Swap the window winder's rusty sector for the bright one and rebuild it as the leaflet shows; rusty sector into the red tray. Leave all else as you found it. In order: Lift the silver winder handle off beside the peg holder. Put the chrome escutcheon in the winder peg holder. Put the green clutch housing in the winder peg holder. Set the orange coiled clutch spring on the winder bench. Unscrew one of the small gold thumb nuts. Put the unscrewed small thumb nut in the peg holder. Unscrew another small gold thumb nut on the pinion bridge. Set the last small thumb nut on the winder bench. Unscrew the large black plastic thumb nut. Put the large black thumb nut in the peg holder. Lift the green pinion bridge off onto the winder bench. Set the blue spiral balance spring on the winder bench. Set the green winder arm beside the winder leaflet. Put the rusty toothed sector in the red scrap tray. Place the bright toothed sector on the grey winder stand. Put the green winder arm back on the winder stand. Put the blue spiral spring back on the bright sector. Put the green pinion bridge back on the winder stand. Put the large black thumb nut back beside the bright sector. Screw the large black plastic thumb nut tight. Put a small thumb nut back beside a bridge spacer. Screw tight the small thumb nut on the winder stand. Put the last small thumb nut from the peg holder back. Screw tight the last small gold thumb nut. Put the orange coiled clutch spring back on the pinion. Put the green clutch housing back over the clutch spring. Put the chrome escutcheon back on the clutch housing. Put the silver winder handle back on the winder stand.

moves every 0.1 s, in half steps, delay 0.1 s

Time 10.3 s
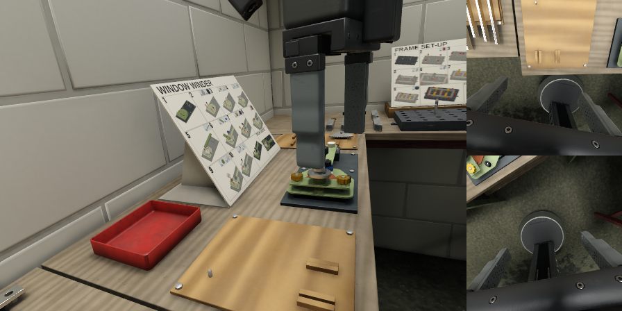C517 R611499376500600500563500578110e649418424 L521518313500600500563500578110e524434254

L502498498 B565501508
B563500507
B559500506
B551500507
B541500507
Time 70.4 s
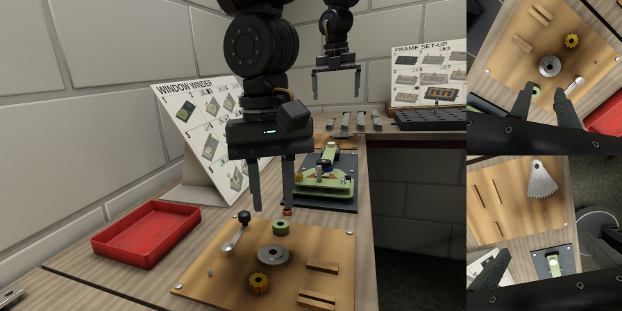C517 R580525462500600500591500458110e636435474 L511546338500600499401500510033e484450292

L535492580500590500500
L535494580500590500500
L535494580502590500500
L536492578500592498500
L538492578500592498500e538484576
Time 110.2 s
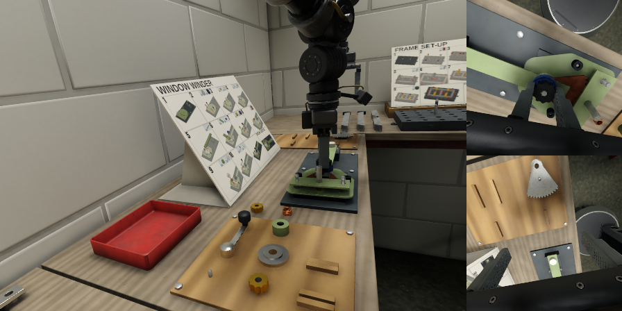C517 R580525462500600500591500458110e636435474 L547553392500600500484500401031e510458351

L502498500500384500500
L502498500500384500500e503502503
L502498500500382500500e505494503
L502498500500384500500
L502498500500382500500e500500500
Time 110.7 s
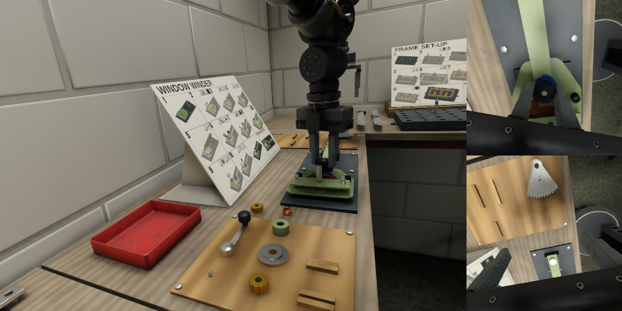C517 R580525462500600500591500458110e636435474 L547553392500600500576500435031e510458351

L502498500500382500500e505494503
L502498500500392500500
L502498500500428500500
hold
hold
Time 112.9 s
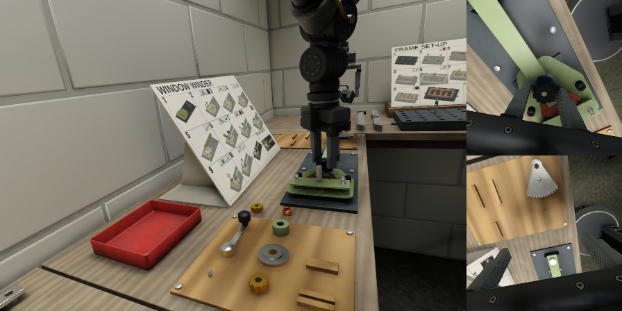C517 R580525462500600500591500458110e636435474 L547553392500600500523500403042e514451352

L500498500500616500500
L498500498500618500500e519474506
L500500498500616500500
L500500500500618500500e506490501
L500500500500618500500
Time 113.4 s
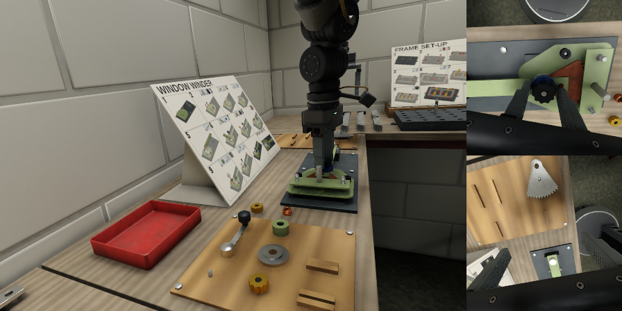C517 R580525462500600500591500458110e636435474 L547553392500600500428500431042e519444354

L498500500500618500500e502498500
L500498500500616500500e500500500
L500500500500618498500
L500500500500618498500e498504500
L500500500500618500500
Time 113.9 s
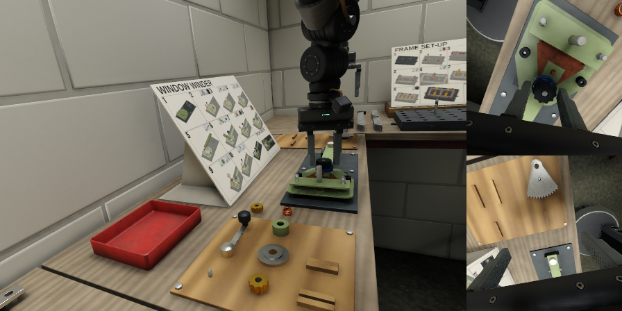C517 R580525462500600500591500458110e636435474 L547553392500600500404500528042e519443354

L500500500500618500500e498504500
L500498500500618500500
L500500498500616500500e496506499
L500500498500618500500e498502500
L500500498500592500500
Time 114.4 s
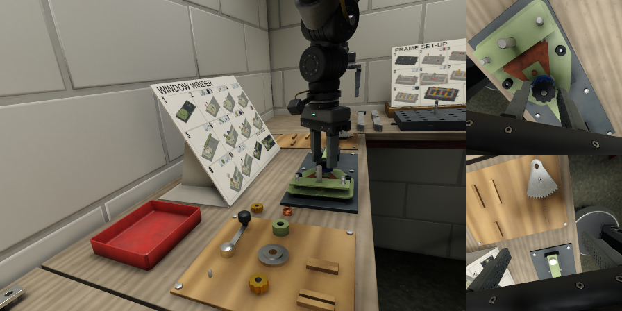C517 R580525462500600500591500458110e636435474 L547553392500600500476500597042e519443354

L500498500500548500500
hold
L500500500
hold
L500500500500498500460
L500500500500500500460
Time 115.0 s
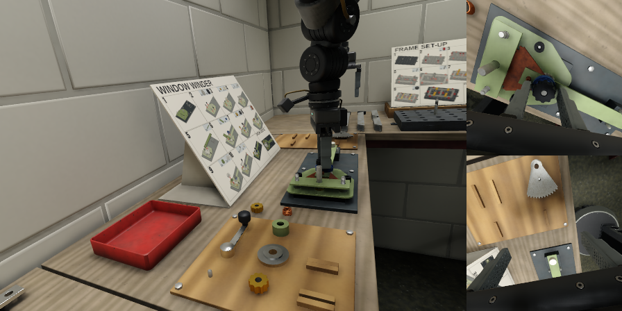C517 R580525462500600500591500458110e636435474 L547553392500600500518500598042e519443354

L500500500500500500460
L500500498500500500465
hold
hold
L500500500500492500500
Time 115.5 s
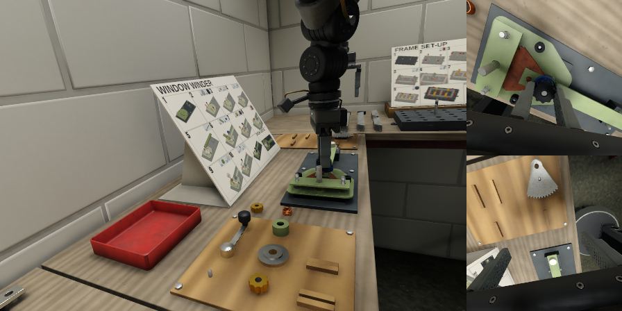C517 R580525462500600500591500458110e636435474 L547553392500600500518500598031e519443354

L500500500500454500500
L500500500500410500500
L500500500500388500500
L500500500500384500500
L500500500500382500500
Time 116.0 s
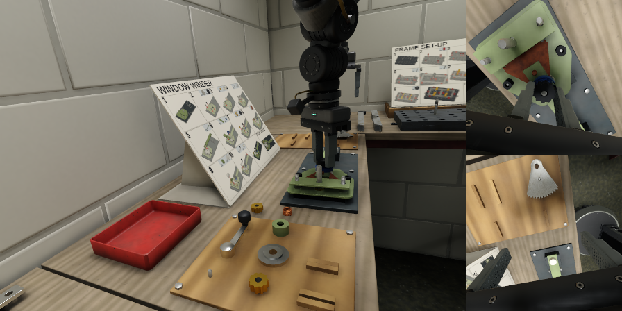C517 R580525462500600500591500458110e636435474 L547553392500600500457500590031e517446353

L500500500500382500500
L500500500500382500500e489520495
L500500500500382500500
L500500500500382502500
L500500500500384500500
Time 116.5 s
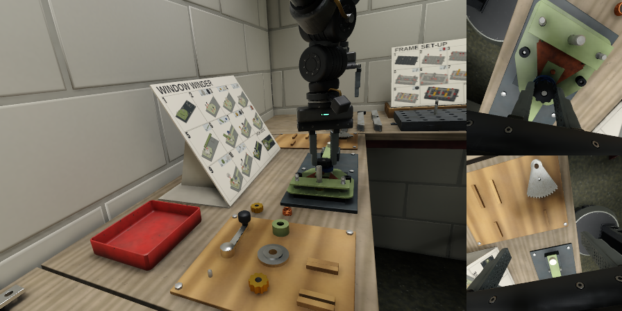C517 R580525462500600500591500458110e636435474 L547553392500600500400500507031e513452352

L500500500500384500500
L500500500500382502500
L500500500500382500500e496518499
L500500500500380500500e500498500
L500500500500382502500
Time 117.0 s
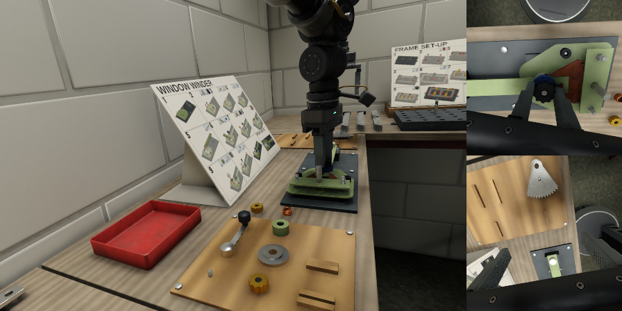C517 R580525462500600500591500458110e636435474 L547553392500600500444500417031e510459350

L500500500500382502500e502502502
L500500500500382500500e505494503
L502500500500382500500
L502500500500384500500e500500500
L502500500500382500500e500496500
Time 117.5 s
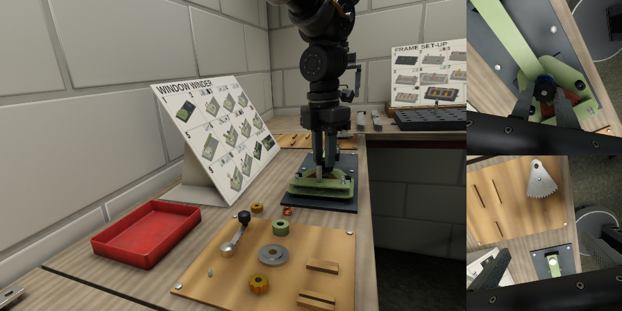C517 R580525462500600500591500458110e636435474 L547553392500600500544500410031e510459350

L502500500500382500500
L502500500500382500500e500498500
L502500500500382500500e500494500
L502500500500390500500
L502500500500428500500
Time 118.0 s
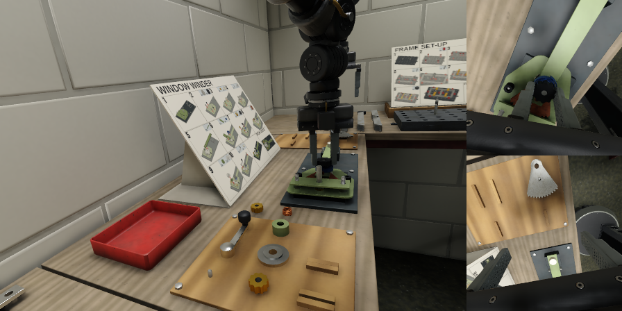C517 R580525462500600500591500458110e636435474 L547553392500600500600500492031e511458351

L500500500500470500500
hold
hold
hold
L500500500500500500511
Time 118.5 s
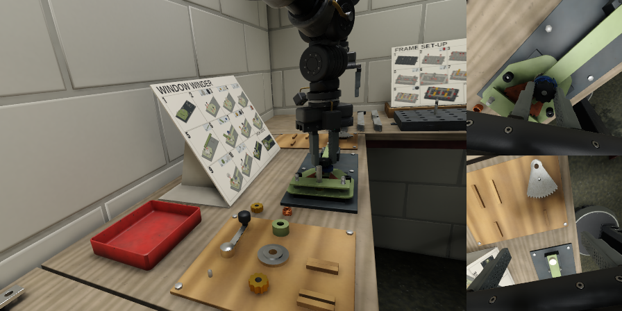C517 R580525462500600500591500458110e636435474 L547553392500600500599500515031e510460350

hold
hold
hold
L500500500500526500500
L500500500500570500500
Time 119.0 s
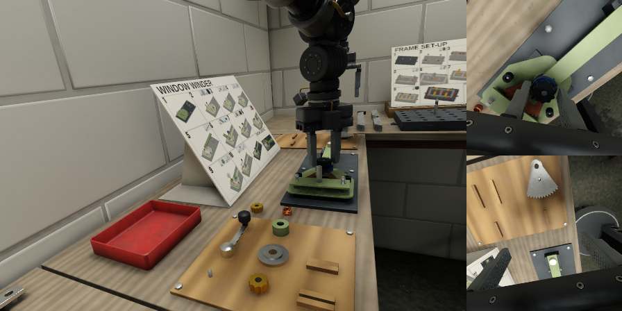C517 R580525462500600500591500458110e636435474 L547553392500600500599500513042e510460350

L500500500500604500500e509474504
L500500498500616500500
L500498498500618500500
L502498500500618500500e511474505
L500500500500616500500
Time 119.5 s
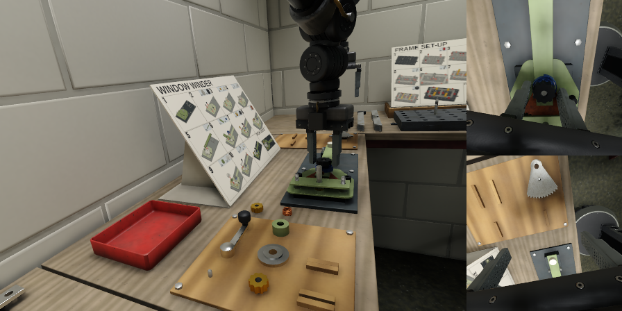C517 R580525462500600500591500458110e636435474 L547553392500600500570500428042e512455351

L500500500500616500500
L500500500498616500500e513474505
L500500500500616500500
L500498500500618500500
L500500498500618500500e514474503
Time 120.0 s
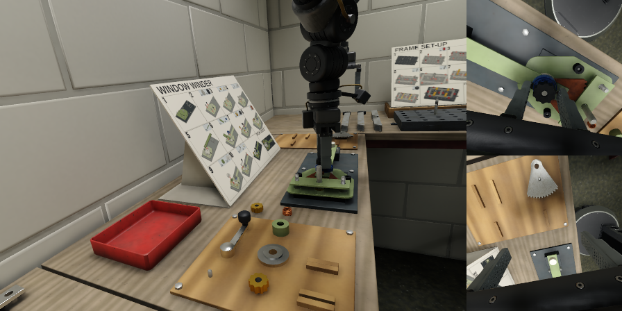C517 R580525462500600500591500458110e636435474 L547553392500600500473500404042e515448353

L500500500500618500500
L500500500500618500500
L500498500500618498500e506492501
L498498500500616500500
L500500500500616500500e500500500
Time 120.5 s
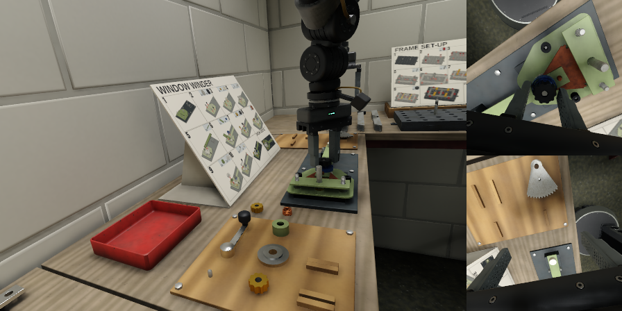C517 R580525462500600500591500458110e636435474 L547553392500600500403500475042e519443354

L500500498500618500500
L500500498500618500500e498502500
L500500500500618500500e498502500
L500500500498616500500e496506499
L500500500500616500500e495504497
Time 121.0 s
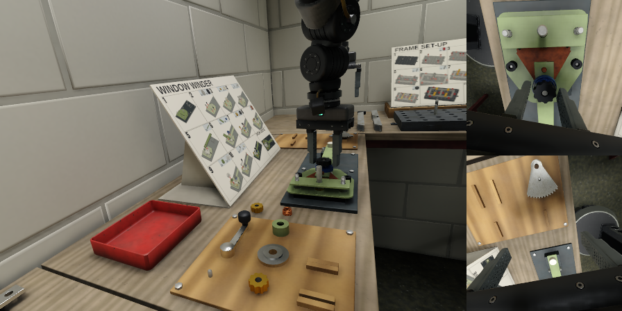C517 R580525462500600500591500458110e636435474 L547553392500600500430500572042e519443354

L500500500500618498500
L500500500500618500500e500500500
L500498500500592500500
L500500498500548500500
hold
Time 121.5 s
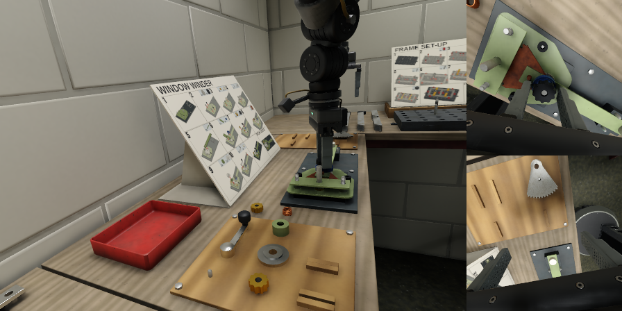C517 R580525462500600500591500458110e636435474 L547553392500600500515500599042e519443354

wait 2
L500500500500500500460
L500500500500500500460
L500500500500500500460
L500500500500500500468
hold
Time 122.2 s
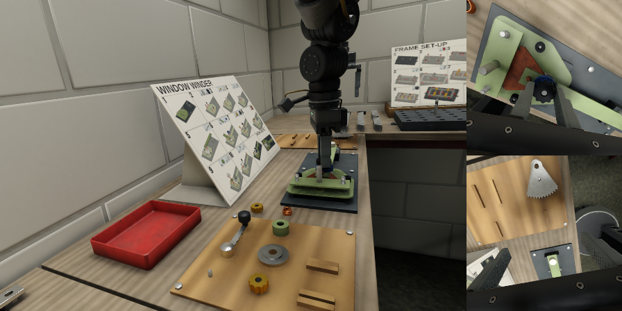C517 R580525462500600500591500458110e636435474 L547553392500600500517500599031e519443354

hold
L500500500500476500500
L500500500500432500500
L500498500500398500500
L500498500500386500500
L500498500500384500500
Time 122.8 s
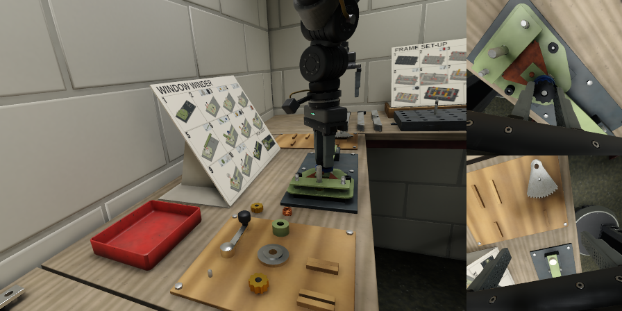C517 R580525462500600500591500458110e636435474 L547553392500600500476500597031e517446353

L500498500500382500500
L500498500500382500500
L500498500500384500500
L500498500500384500500
L500498500500384500500e491518496
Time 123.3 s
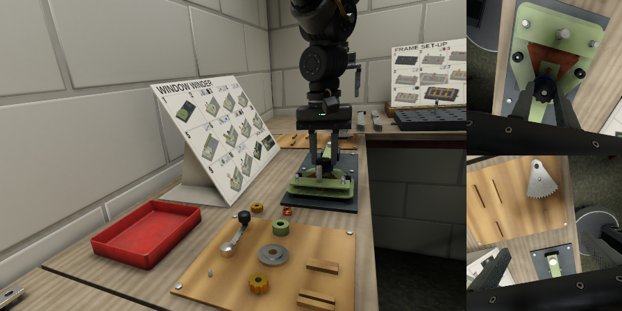C517 R580525462500600500591500458110e636435474 L547553392500600500404500529031e513453352

L500498500500384500500
L500498500500384500500
L500498500500384500500e493516496
L502498500500384500500e500496500
L502498500500384500500
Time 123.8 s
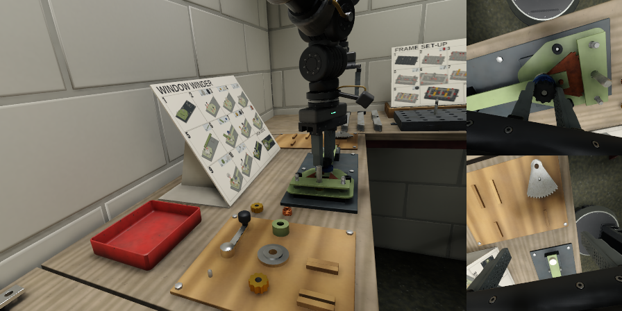C517 R580525462500600500591500458110e636435474 L547553392500600500426500432031e511458350

L502496500500384500500e498508500
L502496500500384500500e502494500
L502496500500384500500
L502496500500384500500e500500500
L502496500500384500500e502492500
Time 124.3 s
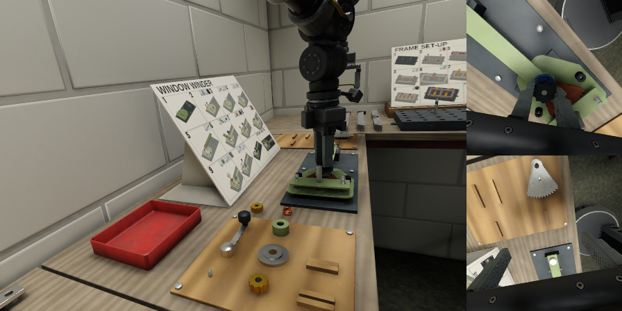C517 R580525462500600500591500458110e636435474 L547553392500600500520500402031e510458350

L502496500500384500500
L502496500500384500500e502494500
L500498500500410500500e502490500
L500500500500454500500
hold
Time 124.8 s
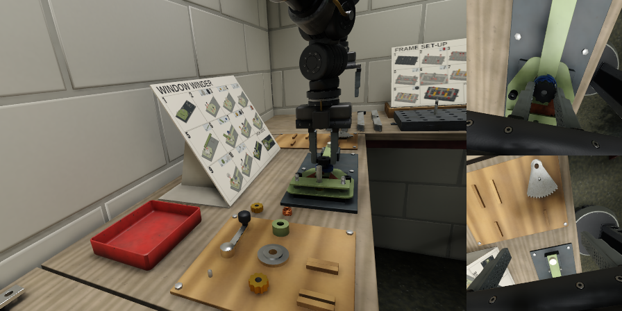C517 R580525462500600500591500458110e636435474 L547552392500600500592500462031e511457351

L500500500500498500500
hold
hold
L502480500
L499458496500502500500
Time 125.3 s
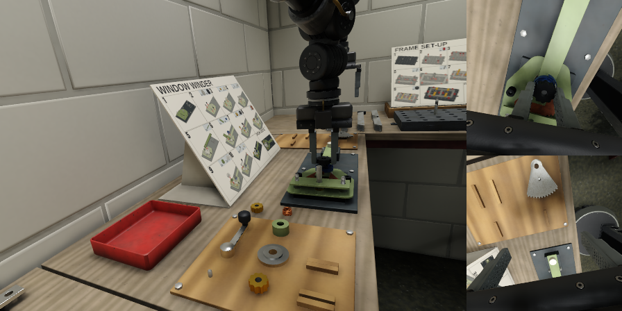C517 R580525462500600500591500458110e636435474 L547552392500600500595500468031e511457351

L491440477500510500500
L482440453500520500500e473448457
L473468428500530500500e459462444
L466502414498536500500e452488440
L461522407498540500500e447504435
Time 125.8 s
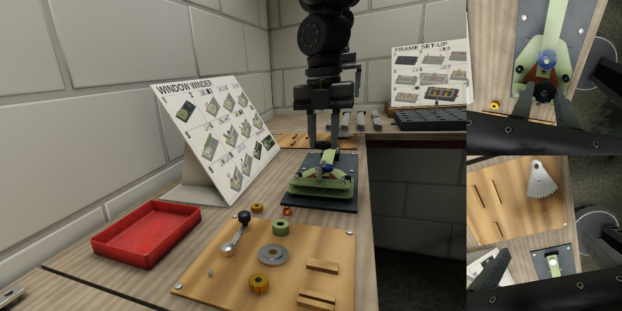C517 R580525462500600500591500458110e636435474 L543541381500600501588501453031e506447343

L463526408498540500500
L464526406500542500500
L466524406500540500500
L464524406500540500500
L464526406498540500500
